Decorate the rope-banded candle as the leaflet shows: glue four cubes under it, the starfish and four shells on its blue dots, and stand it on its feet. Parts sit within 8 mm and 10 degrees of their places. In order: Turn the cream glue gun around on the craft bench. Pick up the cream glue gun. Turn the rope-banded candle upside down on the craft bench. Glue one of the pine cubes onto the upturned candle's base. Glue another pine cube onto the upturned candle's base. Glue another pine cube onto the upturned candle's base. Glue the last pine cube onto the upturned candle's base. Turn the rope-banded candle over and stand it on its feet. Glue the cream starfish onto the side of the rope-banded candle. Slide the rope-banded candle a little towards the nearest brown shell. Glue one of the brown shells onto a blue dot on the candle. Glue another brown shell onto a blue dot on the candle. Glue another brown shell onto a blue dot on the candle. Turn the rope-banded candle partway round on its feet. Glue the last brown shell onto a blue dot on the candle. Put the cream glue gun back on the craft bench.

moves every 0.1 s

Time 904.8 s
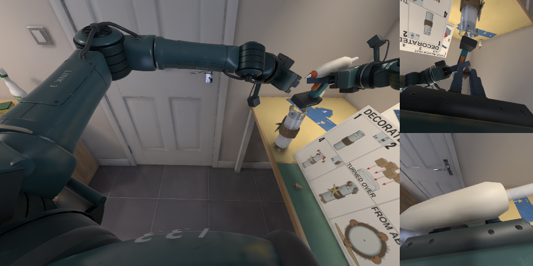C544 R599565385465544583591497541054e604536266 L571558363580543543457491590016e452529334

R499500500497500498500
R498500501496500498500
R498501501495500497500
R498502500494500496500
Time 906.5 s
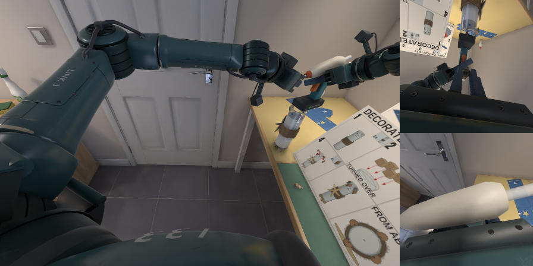C544 R598567386470560574591495542054e594534272 L572558363579544543457490590016e454528334

hold
hold
R500499500500500500490
hold
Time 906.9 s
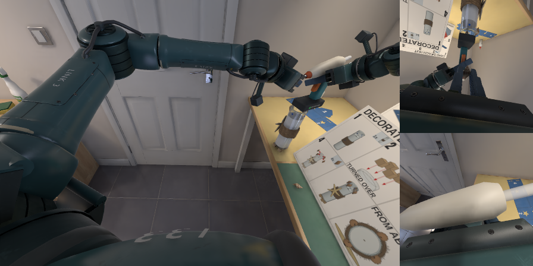C544 R598568386470560574591495542048e594534272 L572558363579544543457491590016e454528334

hold
hold
R500499499
R500499499500500500496
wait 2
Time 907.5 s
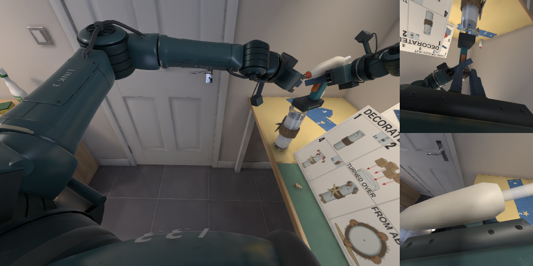C544 R598568386470560574591495542048e594534272 L572558363579544543457491590016e454528334

hold
hold
hold
R500498499
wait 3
R499500500500500500508
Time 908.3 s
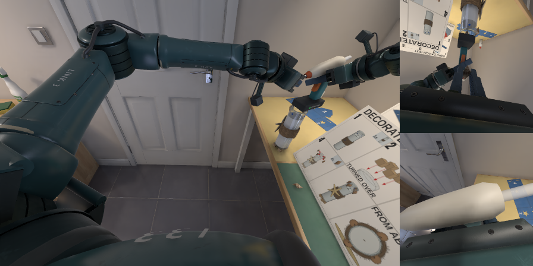C544 R598567385470560574591495542049e595534272 L572558363579544543457491590016e454528334

R499501500
R499503500499500500508
R500503500
R500503500500500500508
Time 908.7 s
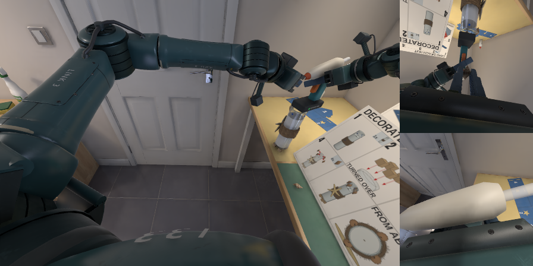C544 R598569386470561573591495542051e594534273 L572558363579544543457491590016e454528334

R500502500
R500501499500500500508
R500502499
R500499500
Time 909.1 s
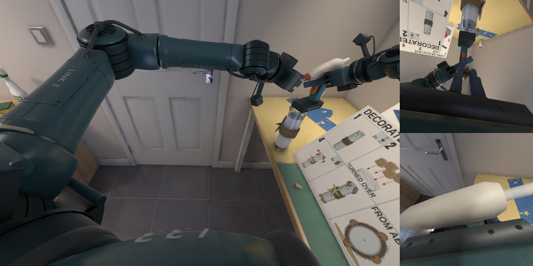C544 R598569386470561574591495542052e594535273 L572558363579543543457490590016e454528334

R500499500500500500508
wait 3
R500499500500500500508
hold
R500500500
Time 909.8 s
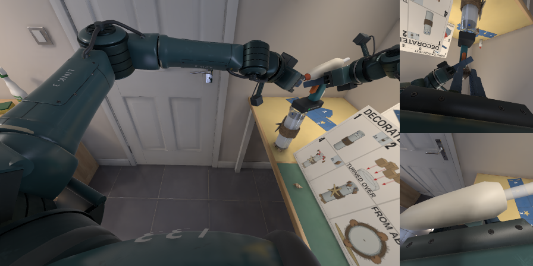C544 R598569386470561574591495542053e594535273 L572558363579544543457491590016e454528334

hold
R500501499
hold
R501501500
hold
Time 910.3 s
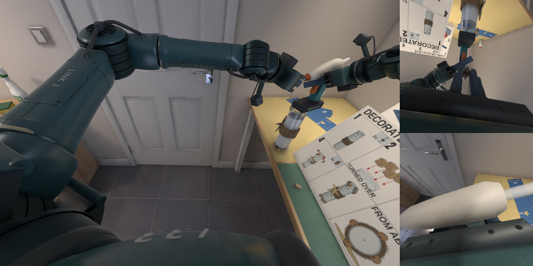C544 R598569386470560574591495542053e595535273 L572558363579543543457490590016e454528334

hold
L499514499
L498529499
L498542500
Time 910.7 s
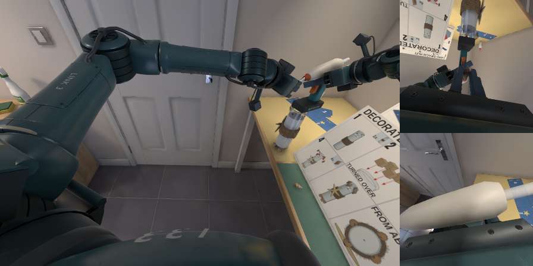C544 R598569386470560574591495542053e594535273 L572563363579544543457491590016e454532335

L501546502
L506549503
L510548504
L516543507
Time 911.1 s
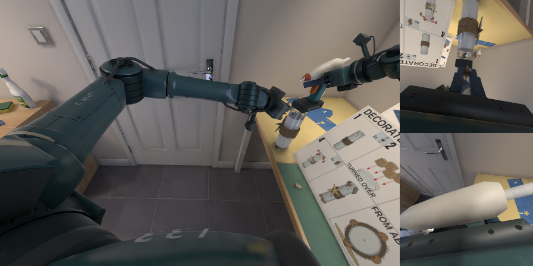C544 R598569386470560574591495542053e594535273 L574583364580543542457491590016e457546335

L522538510
L523524511
L520511510
L514503507
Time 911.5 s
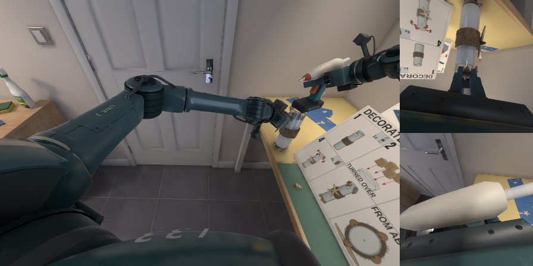C544 R598569386470560574591495542053e594535273 L583594368580543542457491590016e467553332

L507500503
L504499502
L503499502
L503500502
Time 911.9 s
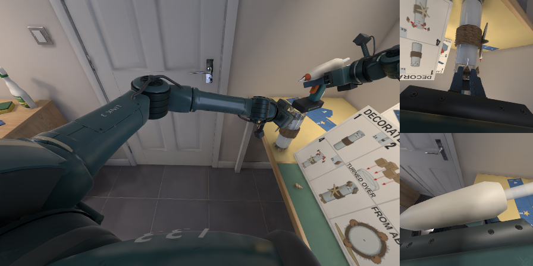C544 R598569386470560574591495542053e594535273 L586594369579543542457491590016e470552332

hold
hold
L501500500
hold
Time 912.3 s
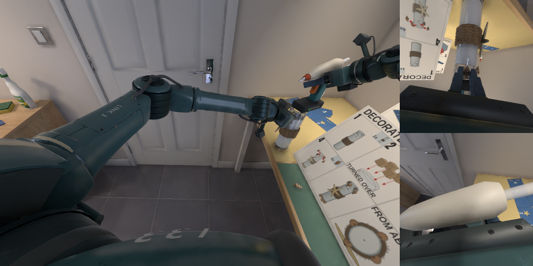C544 R598569386470560574591495542053e594535273 L586594370579543542457491590016e471552332

hold
hold
hold
hold
L501501501
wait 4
L501500501
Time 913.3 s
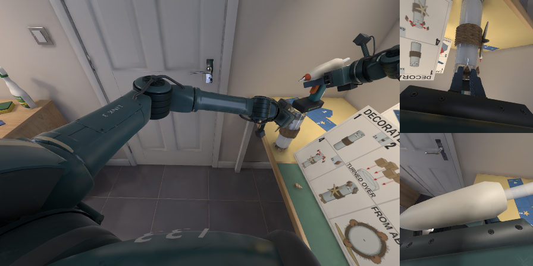C544 R599569386470560574591494542053e594535273 L586594370579543543457491590016e471552332

hold
R500501500500500500508
hold
L501500500
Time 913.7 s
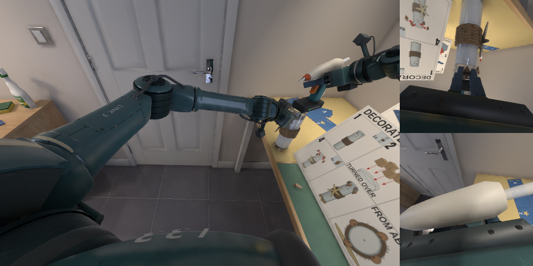C544 R599569386470560574591494542054e595535272 L587594370579543543457491590016e471552332

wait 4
L502501500
hold
hold
R499501500499500501508
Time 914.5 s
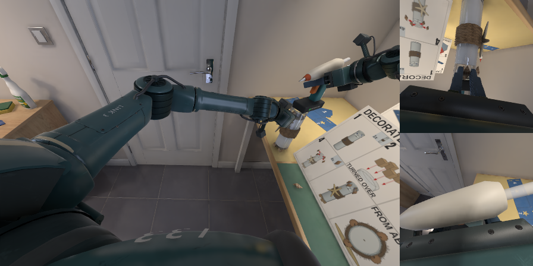C544 R599569386470560574591494542054e595535272 L587594370579543543457491590016e472552331

hold
hold
R499501500500500500508
hold
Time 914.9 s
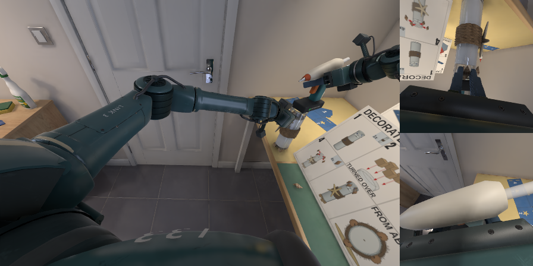C544 R598569386470560574591494542055e595535273 L587594370579543543457491590016e472552331

hold
hold
hold
hold
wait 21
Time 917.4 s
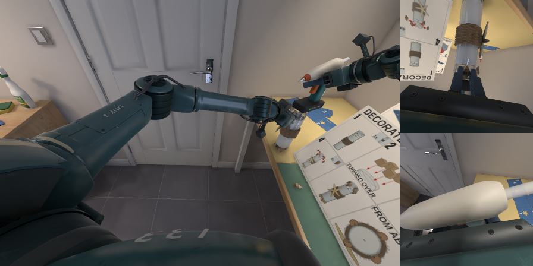C544 R598569386470561574591494542055e595535272 L587594370579543543457491590015e472552331

hold
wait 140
R501498500
R501496500
R500493500 L499501500
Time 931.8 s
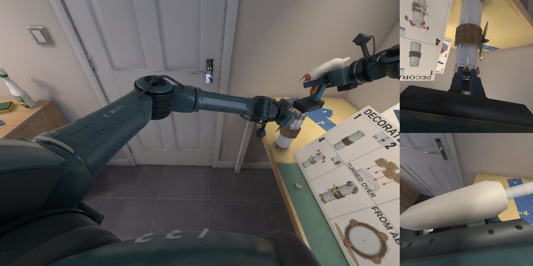C544 R598569386470561573591494542055e595534272 L587594370579543543457491590015e472552331

R500490500 L498501499
L497501499
L497500499
L496500499
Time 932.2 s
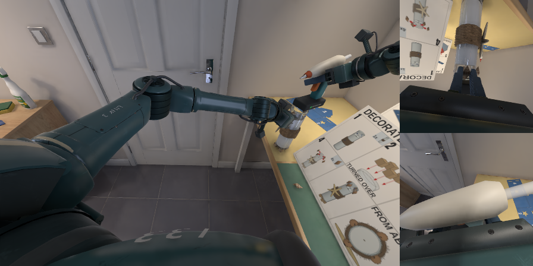C544 R598567386470561574591494542055e594533272 L586594369580543542457491590015e471553332

L496500499
R500498500
hold
L500500500
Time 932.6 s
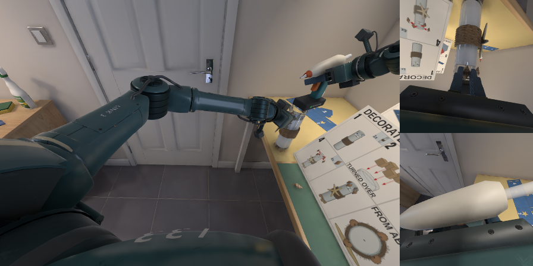C544 R598567386470561574591494542055e594533272 L585594369580543542457491590015e469553332

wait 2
L499500499
L498500499
L497500499
L497500498
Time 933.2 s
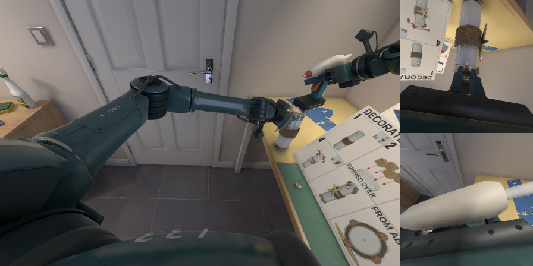C544 R598567386470561574591494542055e594533272 L585594369579543542457491590015e469553332

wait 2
L499500500
hold
R501497499
R503485497 L501500500
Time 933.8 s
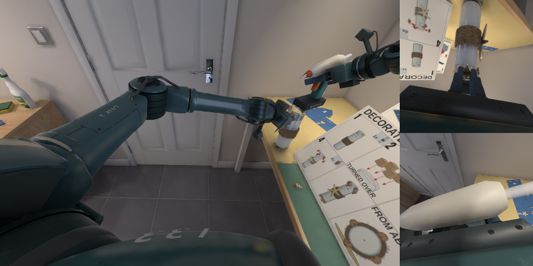C544 R599566386470561574591494542055e594533272 L584594368580543542457491590015e468553332

R507470494500501500500 L503500501
R514460490500503500500 L504500501
R521459486499504501500 L503500501500500500516
R529463484500505500500 L502500501
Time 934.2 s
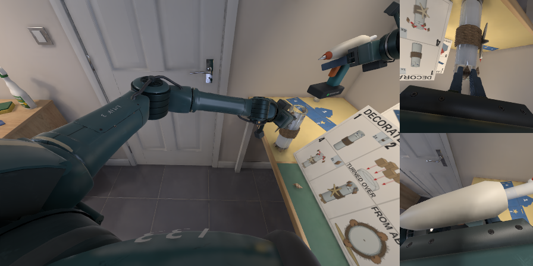C544 R606550381473561575593495537055e597526269 L585594369579543543457491590021e470553332

R535468482500506500500
R540475479500507500500
R543481478500508500500 L499499498
R544488477500508500500 L490500495
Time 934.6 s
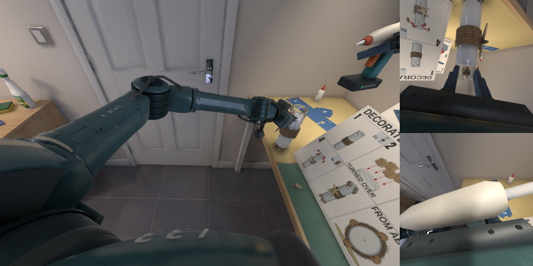C544 R623541373482561577596494527055e603520263 L585594369580543542457491590031e470553332

R543492478500508500500 L480500491499500500500
R536495481500507500500 L478499491495497499500
R526497486500505500500 L481497494490494498500
R514499492500503500500 L484491499483489496500
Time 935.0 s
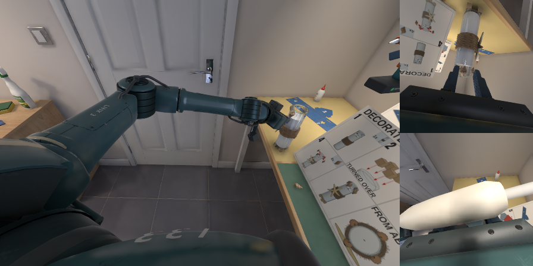C544 R637539366488561579598495519055e608520257 L577593366578546543452501588031e461554333

L484483504478485494500
L483475507477483493500
L481468509478481492500
L482462509479481491500
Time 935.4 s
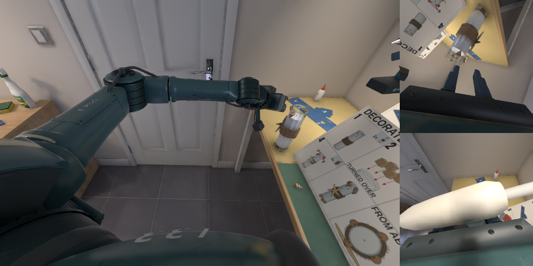C544 R637539366489561579598495518055e609519256 L569582369572553546433533567031e456550334

L483458510479480491505
L485455510480480490500
L486453509481480490509
L487452508481479490500
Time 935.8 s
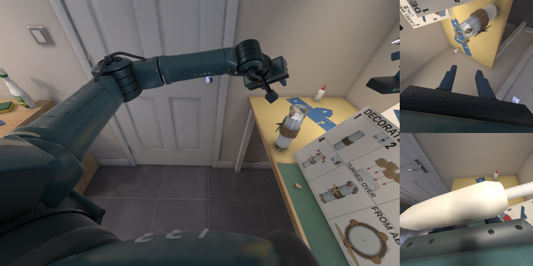C544 R637539366489561579598495518055e608519256 L563563373565557550425558532042e453543335

L489452507482479490505
L490452505482478490500
L491453504482478490506
L493454503482478490500
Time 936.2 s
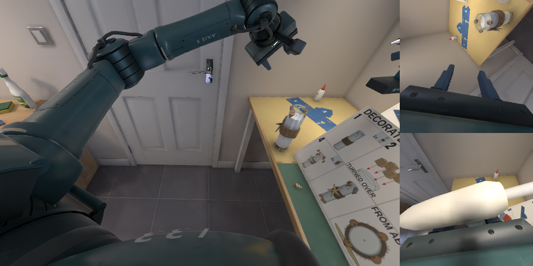C544 R637539366489561579598495518055e608519256 L559543375558562553431572491053e456534334

L495456501482478490505
L496459500482478491500
L497461499482478491506
L498464497483478491500
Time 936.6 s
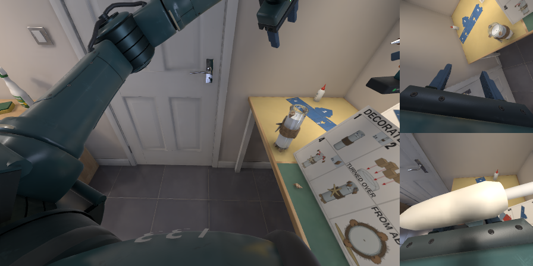C544 R637539366489561579598495518055e608519256 L557526375549569553451572451064e464524332

L499467496483478491505
L500471495483478492500
L501475493482477492506
L502479492483477492500
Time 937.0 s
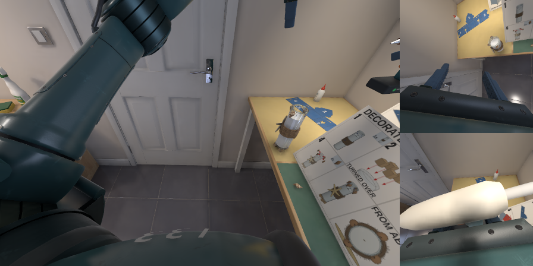C544 R637539366489561579598495518055e608519256 L557514373541577548480560422075e474514326

L503483492483477492505
L504489492483477493500
L504494491484476493506
L504501491484476493500
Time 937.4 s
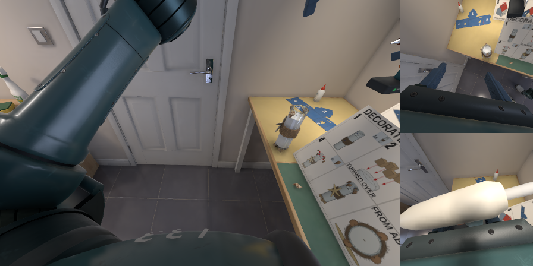C544 R637539366489561579598495518055e608519256 L559510369534584541515539409086e485507317

L504506491484475493506
L504514492485475494500
L504520492487475495503
L504528494488474495500
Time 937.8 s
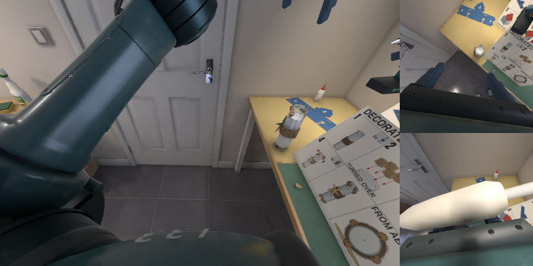C544 R637539366489561579598495518055e608519257 L561517366528590534550516415095e491507313

L503533495488473495500
L502540496490472496500
L502546497492471496500
L501551498495471497500
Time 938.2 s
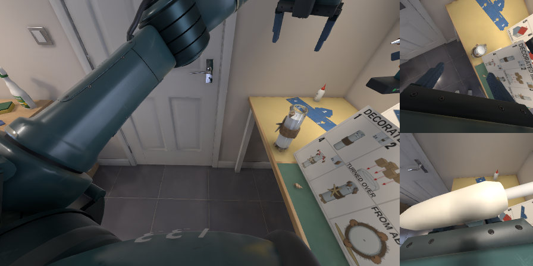C544 R637539366489561579598495518055e608519256 L562535365521592532581502441095e490516319

L499554500497471497500
L498554501500472498500
L498552501502473499500
L498542501504478499500
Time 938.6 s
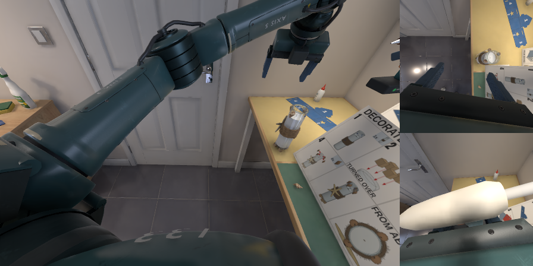C544 R637539366489561579598495518055e608519256 L562557365509592539597500477095e488529324

L498531501504484499500
L498516501502492500500
hold
L500500500500500500500
hold
